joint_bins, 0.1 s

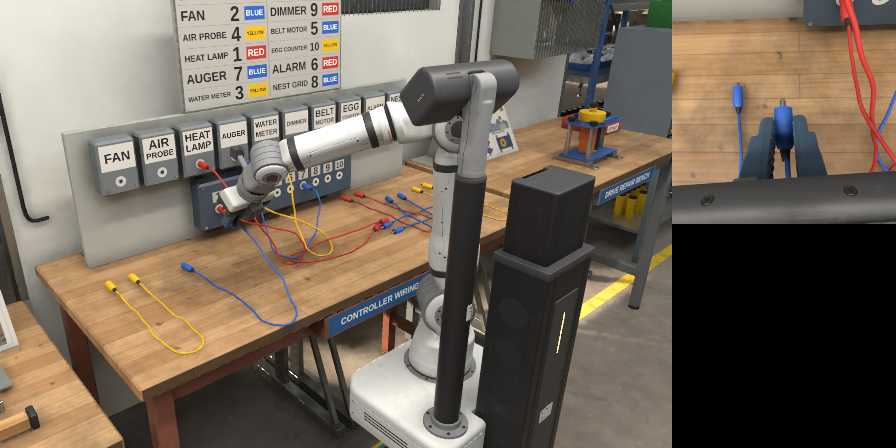R joints -49 -3 112 -39 48 66, 453 292 134, 65 4 -76, 6 -100 0, 15. Torso joints 213. Base. Camera -616 932 661, 68 -61 -40, -67 -75 1

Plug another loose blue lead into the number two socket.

139 123 128 134 127 116 0 128 128 128 128
